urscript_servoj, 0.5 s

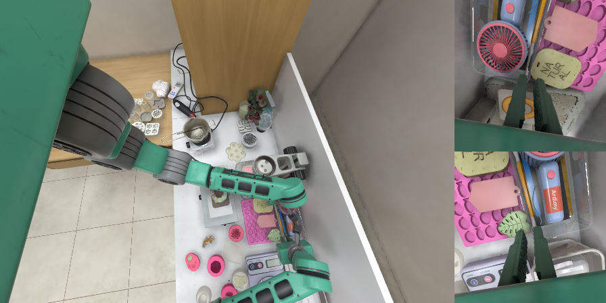R joints -14 -13 31 78 158 107 70, 431 -78 63, 7 22 -97, 100 0 8, 13. L joints -20 -18 45 68 145 109 -106, 429 78 74, 8 -4 -100, -100 0 -8, 13. Torso joints 369. Base. Camera 208 55 816, 5 36 -93, 99 -14 0
servoj([-0.2478, -0.2284, 0.5330, 1.3589, 2.7506, 1.8606, 1.2259]) # right
rq_move(224) # right
servoj([-0.3485, -0.3071, 0.7800, 1.1836, 2.5348, 1.9106, -1.8434]) # left
rq_move(223) # left
set_torso([0.369])
set_base([0.000, 0.000, 0.0000])

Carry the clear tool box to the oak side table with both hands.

servoj([-0.2592, -0.2023, 0.4995, 1.3219, 2.7789, 1.7976, 1.2579]) # right
servoj([-0.3494, -0.2684, 0.7211, 1.1392, 2.5783, 1.8202, -1.7994]) # left
